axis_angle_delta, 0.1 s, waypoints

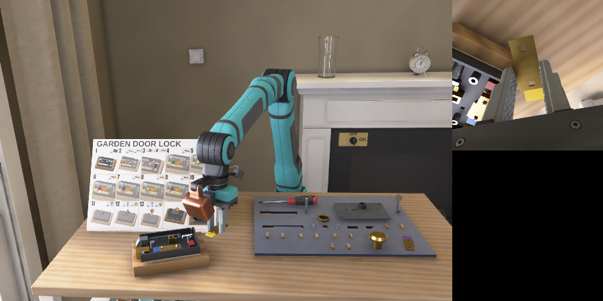R 782 -252 108, 3 -2 -100, 48 88 0, 27. Camera 1789 -126 681, -94 -9 -33, -8 100 -3

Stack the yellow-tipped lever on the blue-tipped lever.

position: 1.1 -6.6 -0.4; rotation: 0.04 0.03 -1.00 25.5; gripper: 0.0
